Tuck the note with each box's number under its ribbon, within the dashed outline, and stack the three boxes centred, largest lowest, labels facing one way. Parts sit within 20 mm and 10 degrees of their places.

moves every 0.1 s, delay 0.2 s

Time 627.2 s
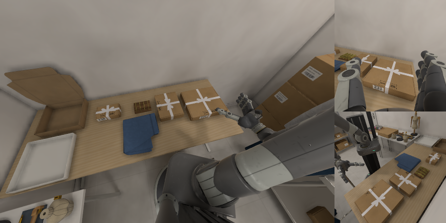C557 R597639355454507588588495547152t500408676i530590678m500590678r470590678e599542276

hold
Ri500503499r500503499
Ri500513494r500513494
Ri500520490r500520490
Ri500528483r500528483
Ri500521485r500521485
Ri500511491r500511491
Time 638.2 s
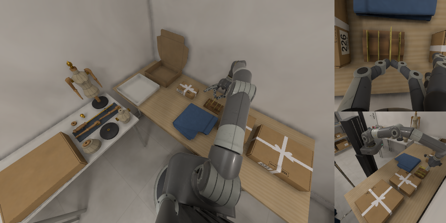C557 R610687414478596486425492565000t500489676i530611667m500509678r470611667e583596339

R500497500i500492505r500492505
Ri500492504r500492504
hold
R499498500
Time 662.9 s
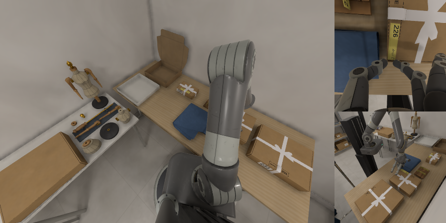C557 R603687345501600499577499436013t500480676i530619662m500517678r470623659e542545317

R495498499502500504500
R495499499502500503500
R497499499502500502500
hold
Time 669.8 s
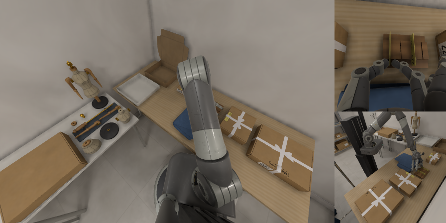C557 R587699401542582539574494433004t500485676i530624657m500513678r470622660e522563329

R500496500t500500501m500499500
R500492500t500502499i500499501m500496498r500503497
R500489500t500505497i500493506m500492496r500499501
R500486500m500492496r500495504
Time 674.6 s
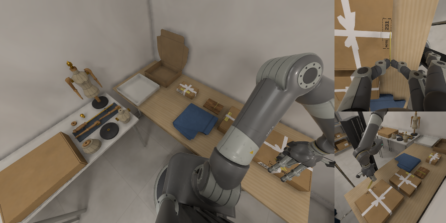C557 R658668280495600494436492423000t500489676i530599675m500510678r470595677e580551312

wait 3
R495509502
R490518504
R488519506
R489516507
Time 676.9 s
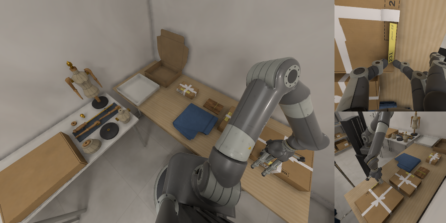C557 R651687290496600495436494423012t500481676i530611668m500517678r470610668e580558320

R499498505503500497500i500505496r500506495
R499498505503500497500i500506495r500503497
R499498506503500497500r500502498
R498497505503500498500i500505496
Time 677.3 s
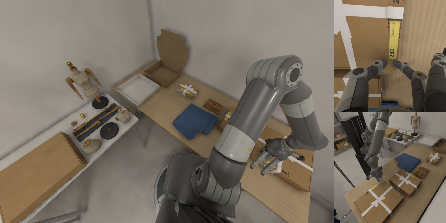C557 R650686292500600499436499423014t500480676i530617664m500517678r470623658e578555319

R498498504503500498500
R500498505503500497500i500505496
Ri500505496
R499499500501500500500
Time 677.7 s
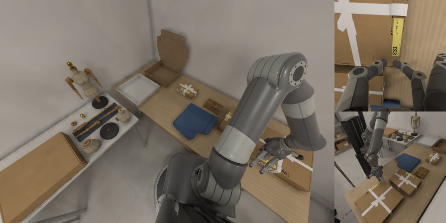C557 R650685295504600504436505423014t500480676i530620661m500517678r470624657e576552316

hold
R500500500i500502498
hold
hold
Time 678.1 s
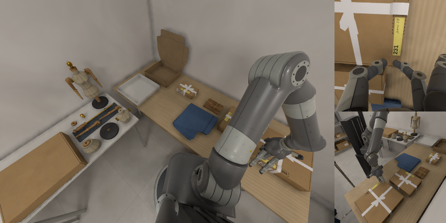C557 R650684295504600505436507423014t500480676i530623659m500517678r470624657e576551315

Ri500503497
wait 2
R501505499
R501509498
R501510499
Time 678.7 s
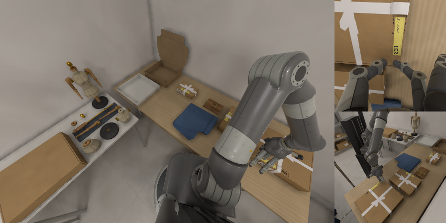C557 R650684295504600505436507423014t500480676i530622659m500517678r470624657e576551315

R501507498
R505503495
R511501491
R513500489
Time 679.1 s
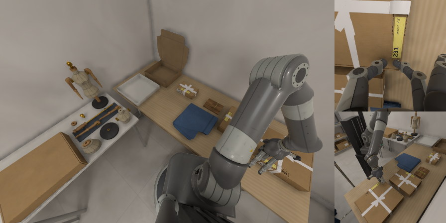C557 R650688294504600505436507423014t500480676i530622659m500517678r470624657e578553316

R514500489
R514500489
R513500489
R513500489
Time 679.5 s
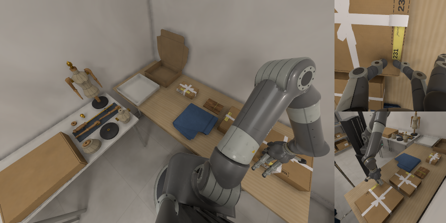C557 R656688290504600505436507423013t500480676i530622659m500517678r470624657e584555315

R513500489
R513500490
R511499491
R506496496
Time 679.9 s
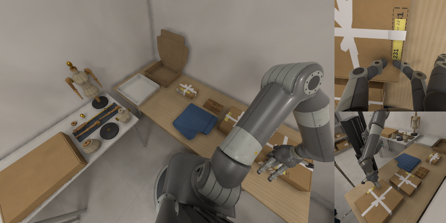C557 R662688285504600505436507423013t500480676i530622659m500517678r470624657e589557313

R500494499
R498495501
hold
hold
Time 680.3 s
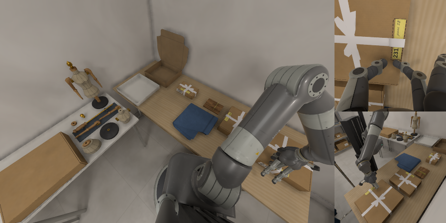C557 R664687283504600505436507423013t500480676i530622659m500517678r470624657e591557312

hold
hold
R500488503500498499500
R499475507500496498500
R497468513500492496500
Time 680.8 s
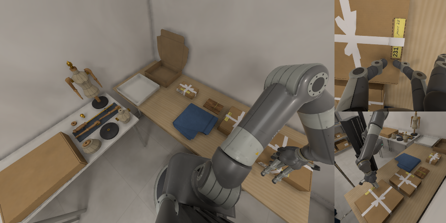C557 R664686283504600505436507423013t500480676i530622659m500517678r470624657e590557312

R496466519501488494500
R495466527501483493500
R492468533500479491500
R490474539500475490500
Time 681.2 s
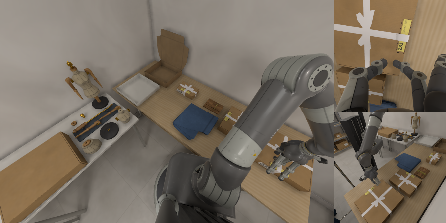C557 R663673289510599507447511416013t500480676i530622659m500517678r470625657e580547308

R488482542500473490500
R488490544499472492500
R486496546498472494500
R485500547496471496500
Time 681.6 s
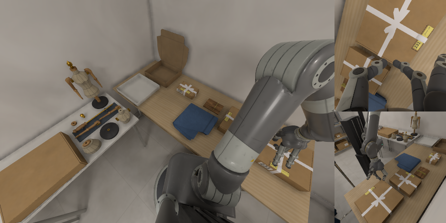C557 R660662305521597513483517403013t500480676i530622659m500517678r470625657e565537301

R484502546494471499500
R482506546493472502500
R482512544492473504500
R482520541491475505500
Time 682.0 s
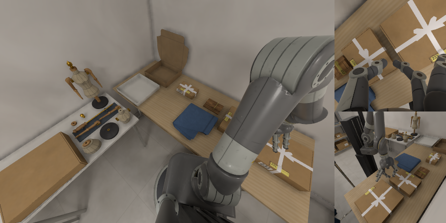C556 R653661326520597516528510405013t500480676i530622659m500517678r470625657e561536301

R483527538491478506500
R485531531492481506500
R488532524493485505500
R491526517496489504500
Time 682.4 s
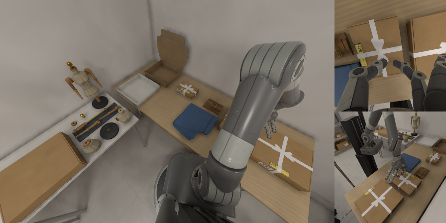C557 R644669345508599508562501422014t500480676i530622659m500517678r470625657e563544313

R494520511497493503500
R496512506499496501500
R498506504500498500500
hold
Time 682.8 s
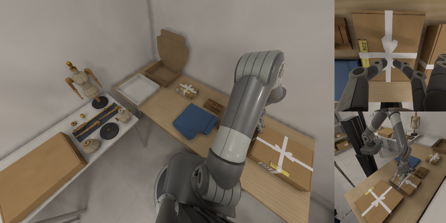C557 R640681353501600500576499434014t500480676i530622659m500517678r470625657e566554322

R500500500500500500500
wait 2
Rt500495502m500506502
Rt500470506m500530505r500498501
Rt500441502i500500499m500556502r500497502
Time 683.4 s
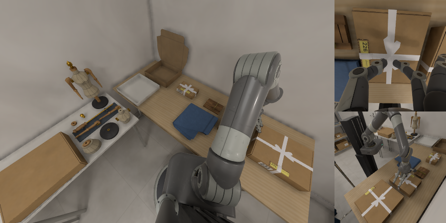C557 R639683354501600499577499436014t500480676i530622659m500517678r470625657e567555322

Rt500419486i500498500m500576490r500498501
Rt500428477i500498500m500570480r500496502
Ri500501497m500545481r500497501
Rt500475484i500504495m500524485
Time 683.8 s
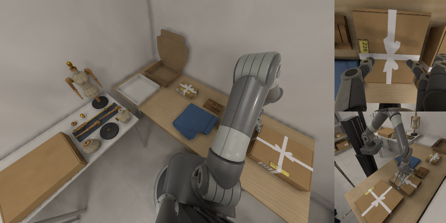C557 R639683354501600499577499436116t500430680i530619662m500570682r470622659e567555322

hold
Rt500494495i500501497m500505496
hold
hold
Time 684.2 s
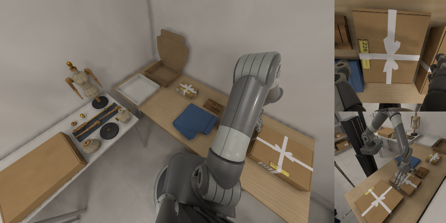C557 R639683354501600499577499436152t500384659i530619661m500616661r470618660e567555322

Ri500501499
hold
hold
R500509500
R500519500i500502499
